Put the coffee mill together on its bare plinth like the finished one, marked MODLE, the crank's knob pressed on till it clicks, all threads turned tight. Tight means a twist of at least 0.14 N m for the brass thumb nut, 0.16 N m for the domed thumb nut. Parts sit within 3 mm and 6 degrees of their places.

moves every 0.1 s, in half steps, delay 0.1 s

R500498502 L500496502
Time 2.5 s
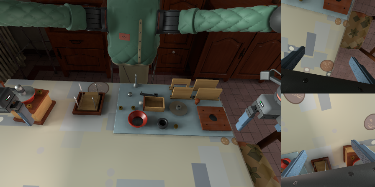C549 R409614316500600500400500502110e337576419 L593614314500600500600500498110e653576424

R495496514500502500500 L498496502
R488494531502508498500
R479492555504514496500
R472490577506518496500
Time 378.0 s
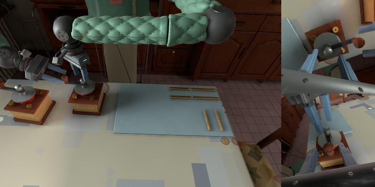C549 R418634387590543495494501400050e292537458 L440630386499600499420500560050e566568387

R442462507 L502412502
R450462507 L502432502
R454458504 L502450500
R460464504 L502472502
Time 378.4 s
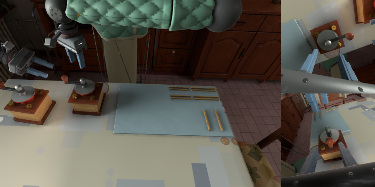C549 R405626388590543495494501400050e295525468 L440613386499600499420500560050e567558388

R472474502
R486484503
R496492504
hold
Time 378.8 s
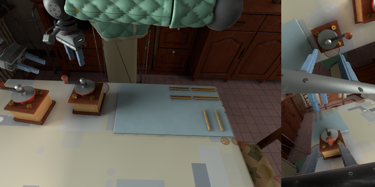C549 R400622388590543495494501400050e296518474 L440612386499600499420500560050e567556388

hold
hold
hold
hold
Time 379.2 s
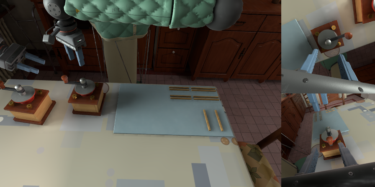C549 R399622389590543495494501400050e297518474 L440612386499600499420500560050e567556388

hold
hold
hold
hold
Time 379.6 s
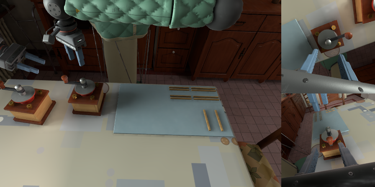C549 R400622389590543495494501400050e296518474 L440612386499600499420500560050e567556388

done
